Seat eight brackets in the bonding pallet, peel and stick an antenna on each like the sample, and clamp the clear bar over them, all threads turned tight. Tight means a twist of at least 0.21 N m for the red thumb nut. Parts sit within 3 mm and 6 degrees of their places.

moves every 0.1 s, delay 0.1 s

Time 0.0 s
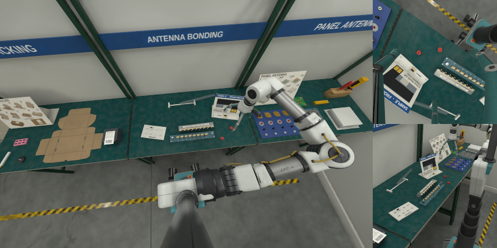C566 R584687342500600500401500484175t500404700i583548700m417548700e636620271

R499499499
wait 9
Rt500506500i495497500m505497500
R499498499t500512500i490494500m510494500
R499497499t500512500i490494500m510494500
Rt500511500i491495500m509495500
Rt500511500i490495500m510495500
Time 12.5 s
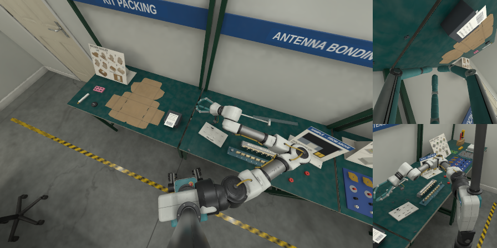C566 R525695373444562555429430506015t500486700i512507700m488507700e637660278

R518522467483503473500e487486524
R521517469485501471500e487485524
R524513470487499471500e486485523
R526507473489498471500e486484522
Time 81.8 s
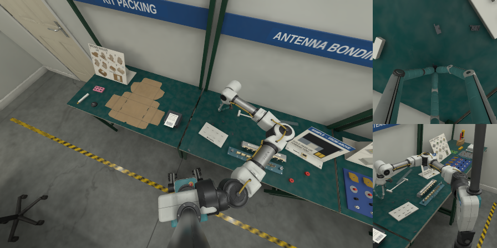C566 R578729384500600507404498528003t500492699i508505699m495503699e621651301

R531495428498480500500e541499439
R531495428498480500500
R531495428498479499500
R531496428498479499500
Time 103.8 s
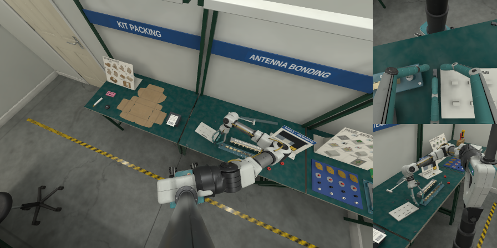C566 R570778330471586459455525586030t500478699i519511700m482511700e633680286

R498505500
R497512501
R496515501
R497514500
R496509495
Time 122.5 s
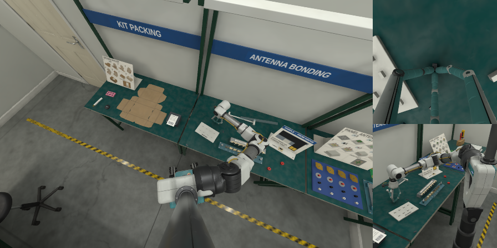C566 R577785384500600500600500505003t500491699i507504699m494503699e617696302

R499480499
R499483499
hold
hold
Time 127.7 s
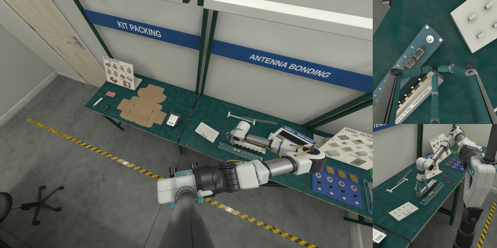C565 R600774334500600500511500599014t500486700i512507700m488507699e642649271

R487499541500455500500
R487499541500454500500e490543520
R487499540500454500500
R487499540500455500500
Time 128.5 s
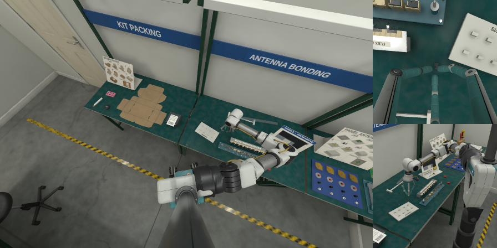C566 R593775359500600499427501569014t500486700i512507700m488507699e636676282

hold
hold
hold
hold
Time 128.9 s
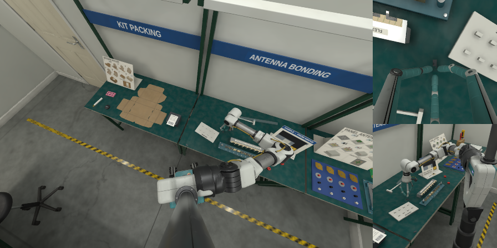C566 R592777361501600499421501562014t500486700i512507700m488507699e634679284

R499507499501500501500
R500515499
R500520499
R500520500501500500500
R499516500
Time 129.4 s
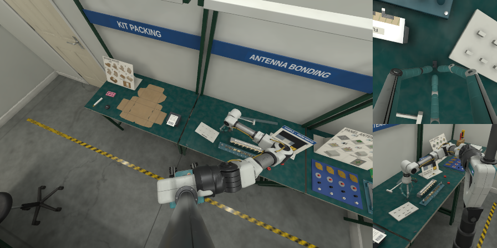C566 R592781361500600499421500562014t500486700i512507700m488507699e634680284

R499511499
R500506499
hold
hold
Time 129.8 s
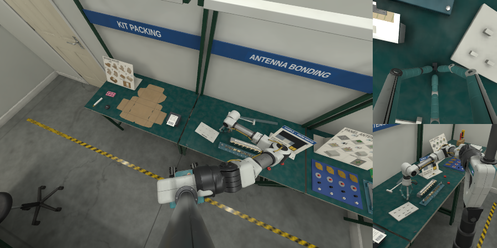C566 R592785361500600500421500562014t500486700i512507700m488507699e633682284

Rt500503500i497498500m502499500
Rt500505500i495497500m504497500
hold
Rt500503499i497498499m503498499
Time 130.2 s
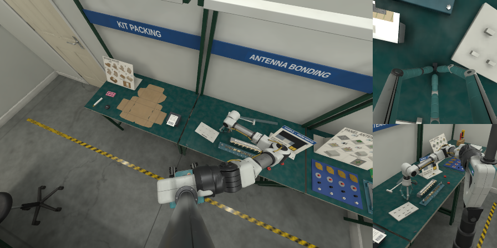C566 R593786361500600500421500562010t500489700i510506700m490506699e633682284

Rt500504499i496497499m504498499
Ri497498499
hold
R499498499
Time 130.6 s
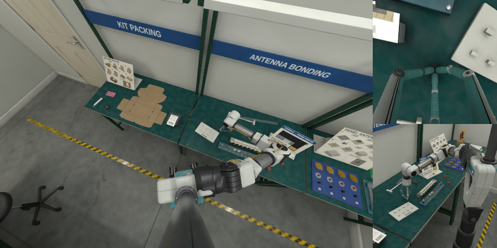C566 R593786361500600500421500562004t500492699i507505700m493504699e633682284

R499496499
R499493499
R499489499
R499484499t500501500i498498499m500500499
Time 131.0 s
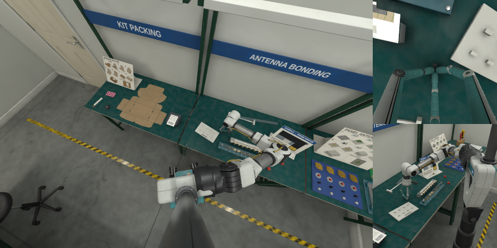C566 R592785361500600500421500562003t500492699i507505700m494503699e633682284

R499480499
R499483499i499498499m499500500
hold
Ri499498499m500500501
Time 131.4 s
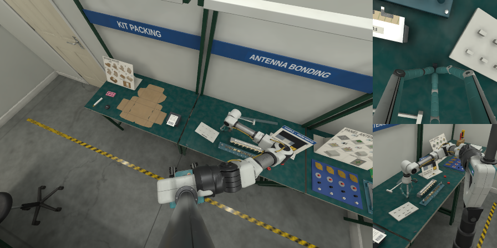C566 R592780361500600500421500562003t500492700i507505699m494503698e634680284

Rm501500500
hold
hold
R506494487500511500500t500501499i499499500m499500500
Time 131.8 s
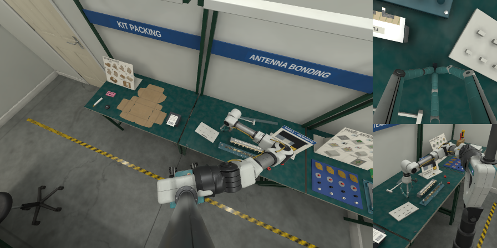C566 R592779361500600500421500562003t500492700i507505699m494503699e634679284

R513489474500523500500
R520485461500534500500i500499500
R523484454500540500500t500502499i498498499m501499499
R525485452500544500500i497497499
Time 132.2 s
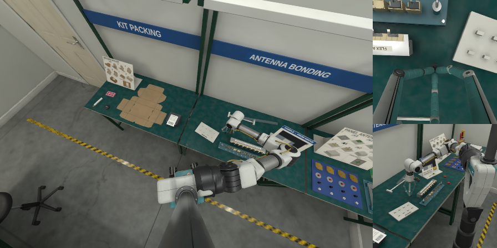C566 R597777354500600500438500578003t500492699i507505699m493503699e637673280

R525488451499545500500m502499500
R525491451499546501500
R525494450499545501500
R526495450500546500500
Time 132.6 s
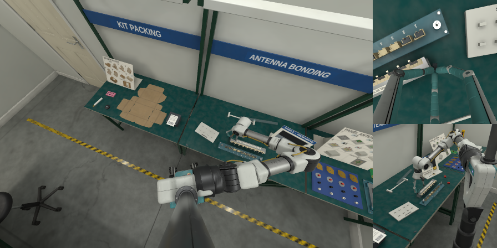C565 R605773339500600500482500598002t500492699i507505699m494503699e642653272

R526496450500546500500
R526497450500546500500e496455482
R526497450499546500500
R525497451499545500500
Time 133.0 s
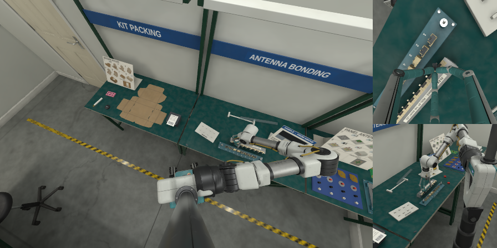C565 R613773324500600500530500595002t500492699i507505699m494503699e641636267

R525497453499543500500
R519504462500535500500
R513511472500525499500
R507512484500514499500
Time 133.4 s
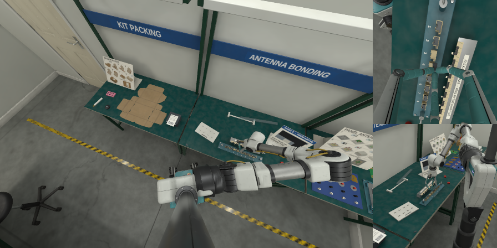C565 R620773311500600500568500573002t500492699i507505699m494503699e640626261

R503508492
hold
hold
R498499499500500500500
hold
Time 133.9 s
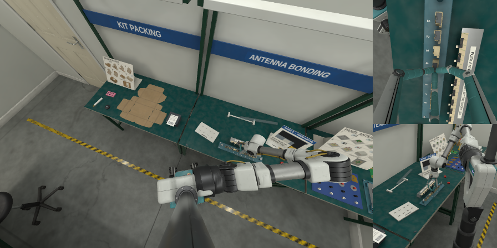C565 R622776308501600500574500567002t500492699i507505699m494503699e640626261

hold
R498501500
R498504501501501501500
R498505501
R499505500
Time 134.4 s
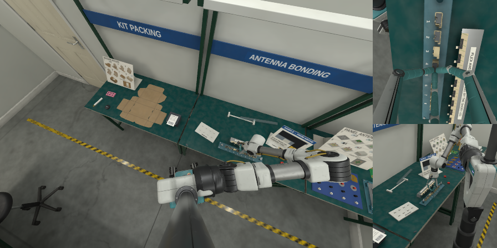C565 R622777309500600500574500567002t500492699i507505699m494503699e640627261

R499503499t500501500i499498499m499501500
Rt500497500i503500499m496503500
Rt500495501i505502500m494504501
Rt500495501i505502501
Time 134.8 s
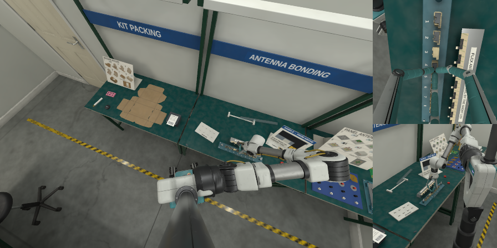C565 R622778309499600500575500567006t500490699i508505699m492505699e640628261

hold
Rt500499500
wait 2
R492492505500495500500
R484485512500490500500
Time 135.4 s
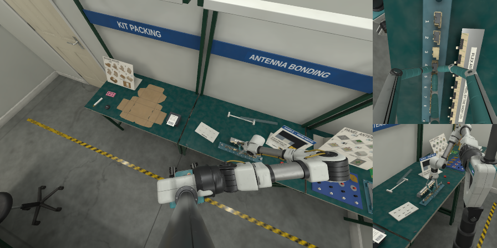C565 R621778309499600500575500567014t500486700i512507700m489507700e640628261

R469485524500480500500
R457490534500472500500
R447496542500466500500
R444498545500463499500
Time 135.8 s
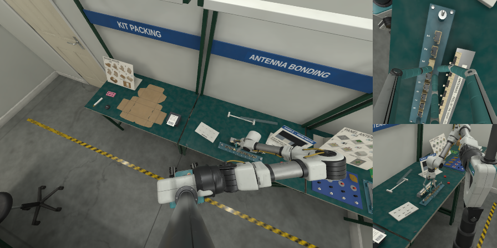C565 R613774317499600500559500581014t500486700i512507700m489507700e641630263

R441498545500462500500
R439498543500461500500
R437498538500460500500
R434499533500459500500
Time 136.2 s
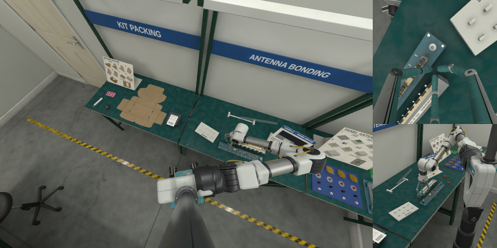C565 R594774330500600499521501598014t500486700i512507700m489507700e642648270

R432499525501458500500
R430498520501457500500
R428498514501457500500
R428498512501456500500e470559535
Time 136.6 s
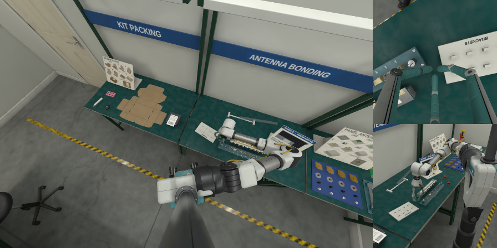C565 R574774338500600499476500597014t500486700i512507700m489507700e638671278

R427499509500456500500e466553538
R427499507500456500500
R427499503500457500500
R427499497500457500500
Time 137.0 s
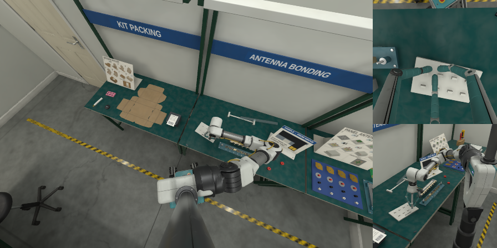C566 R551774341500600499434500575014t500486700i512507700m489507700e628690289

R427499489500458500500
R428498483501459500500
R429498477501461500500
R430498473500462500500
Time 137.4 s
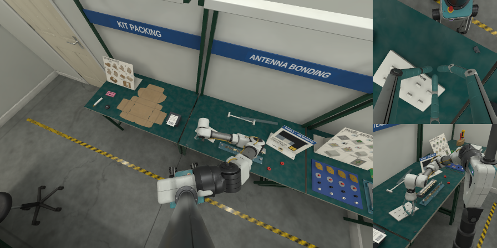C566 R529774338500600499408500539014t500486700i512507700m489507700e614702301

R431499471500462500500
R434500472500464500500
R446505476500470500500
R460509483500478500500
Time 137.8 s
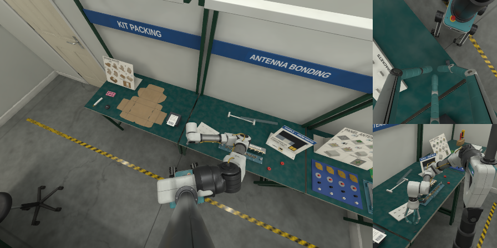C566 R509774330501600500400501499014t500486700i512507700m489507700e598710310

R477509489500487500500
hold
hold
hold
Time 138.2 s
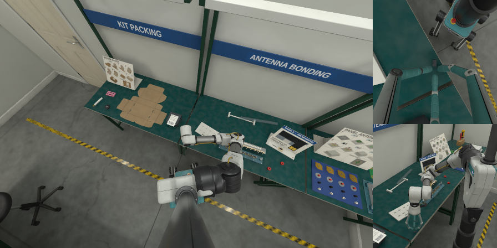C566 R502777327501600500401501484014t500486700i512507700m489507700e590714313

hold
hold
R500508500500501501500
R500516501
R501521500
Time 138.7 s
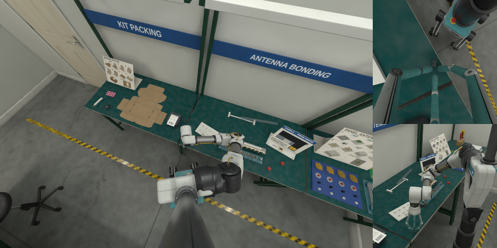C566 R501778327500600500401500484014t500486700i512507700m489507700e591714313

R500520500
R500516499
R499511499
R499507499
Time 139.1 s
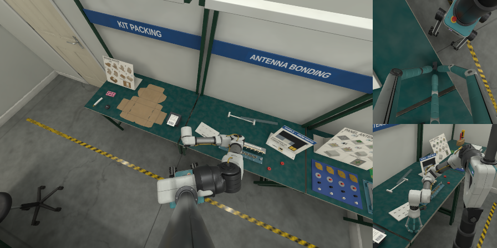C566 R502784327500600499401500485014t500486700i512507700m489507700e591715311

R499503499
hold
Rt500503500i497498500m503498500
Rt500503499i497498499m503498499
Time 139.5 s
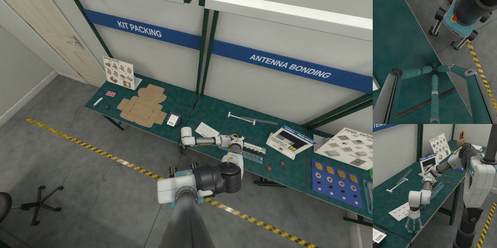C566 R502786327500600499401500485014t500486700i512507700m489507700e591716310

Rt500504499i495498498m504497498
Rt500501500i499500500m501500500
Rt500502499i497498499m503499499
hold
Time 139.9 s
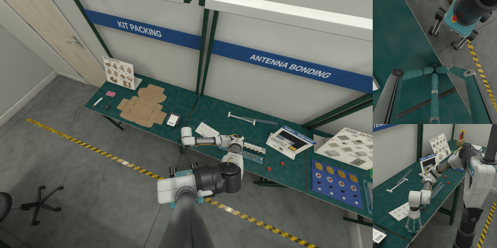C566 R502786327500600499401500485007t500490699i508505699m492505699e591716310

hold
R499498499t500501500m501499500
R499496499
R499492499
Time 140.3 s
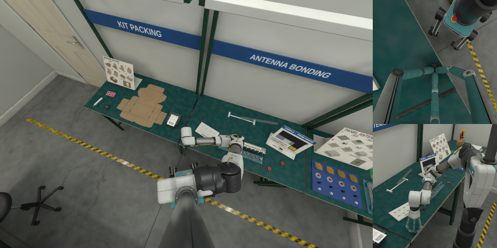C566 R502786327500600499401500485003t500491698i507504699m494503698e591716310

R499489499
R500484499
R500481499
R499484499
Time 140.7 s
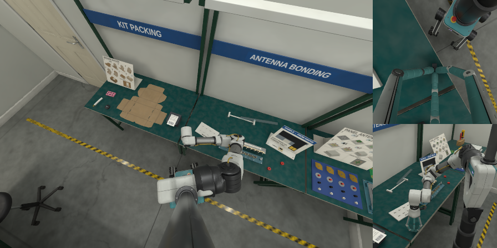C566 R502782327500600500401500485003t500491699i507504699m494503698e591715311

hold
R499495499
hold
hold
